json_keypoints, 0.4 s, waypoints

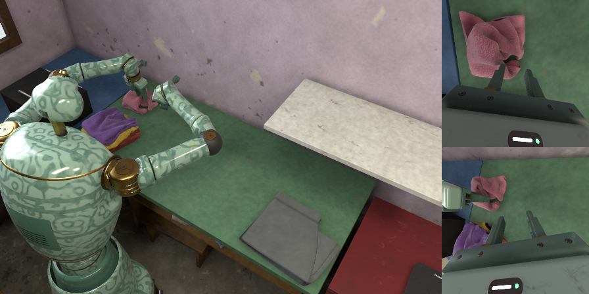R 616 -111 162, 51 39 -77, 29 -92 -28, 45. L 686 59 101, 19 -5 -98, -30 -95 -1, 41. Base. Camera -549 -856 1296, 64 27 -72, 38 -92 0
{"right": {"points": [555.8, -157.8, 254.1, 607.0, -80.7, 171.0, 626.0, -140.3, 152.9]}, "left": {"points": [663.4, 64.3, 218.2, 677.1, 29.5, 100.1, 695.6, 87.7, 100.9]}, "base": [0.0, 0.0, 0.000]}

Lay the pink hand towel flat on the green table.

{"right": {"points": [549.8, -163.4, 248.2, 600.2, -85.3, 165.7, 620.9, -144.4, 148.0]}, "left": {"points": [668.3, 59.1, 187.1, 675.4, 26.0, 68.0, 695.7, 83.6, 68.9]}, "base": [0.0, -0.1, 0.000]}
